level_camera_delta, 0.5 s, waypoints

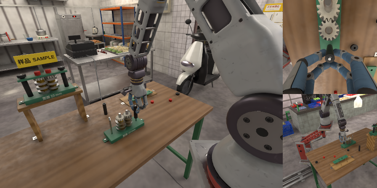R -24 422 601, 1 100 0, -64 1 77, 13, tips 18 -14 146, 18 15 146, -18 7 143, -18 -5 143. Base. Camera 516, -1 49 87, 100 2 0

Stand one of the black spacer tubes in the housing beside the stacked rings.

R500523500500500500487t500510496i500486495m500495497r500505498 B500500500
